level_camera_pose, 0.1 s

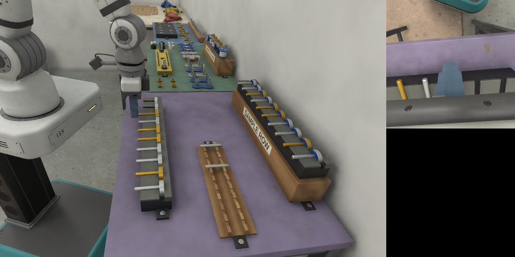R -146 364 589, -1 100 0, -16 0 99, 0. Camera 404, 4 57 82, 100 -7 0
R464591397499600500484500599000

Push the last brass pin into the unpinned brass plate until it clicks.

R466591398499600500484500599000
